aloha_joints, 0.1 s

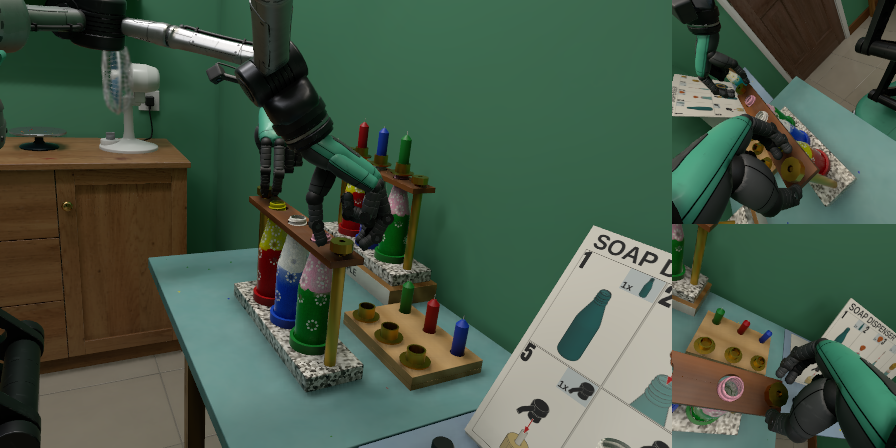R joints 122 40 -124 117 63 -69 100, 495 -132 214, -1 -1 -100, 96 -28 -1, 39, tips 15 19 124, 24 73 125, 6 73 125, -10 40 63, -21 39 56. L joints 102 47 -104 86 130 -68 -72, 490 138 215, 0 2 -100, 20 98 2, 40, tips 15 -20 124, 24 -74 125, 6 -74 125, -10 -41 61, -22 -40 57. Torso joints 293. Base. Camera 184 -679 435, 46 83 -31, 89 -45 9
[1.773, 0.816, -1.808, 1.509, 2.267, -1.183, -1.258, 0.41, 0.015, -0.020, 0.124, 0.024, -0.074, 0.125, 0.006, -0.074, 0.125, -0.010, -0.041, 0.061, -0.022, -0.040, 0.057, 2.133, 0.692, -2.169, 2.041, 1.105, -1.204, 1.738, 0.41, 0.015, 0.019, 0.124, 0.024, 0.073, 0.125, 0.006, 0.073, 0.125, -0.010, 0.040, 0.063, -0.021, 0.039, 0.056, 0.293, 0.000, 0.000, 0.000]

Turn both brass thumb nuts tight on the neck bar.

[1.867, 0.951, -1.912, 1.743, 2.085, -0.868, -0.746, 0.42, 0.015, -0.019, 0.124, 0.024, -0.073, 0.125, 0.006, -0.075, 0.125, -0.010, -0.041, 0.063, -0.021, -0.039, 0.059, 2.123, 0.856, -2.175, 2.071, 1.091, -0.912, 1.244, 0.41, 0.015, 0.019, 0.124, 0.024, 0.074, 0.125, 0.006, 0.073, 0.126, -0.010, 0.040, 0.066, -0.021, 0.039, 0.058, 0.294, 0.000, 0.000, 0.000]
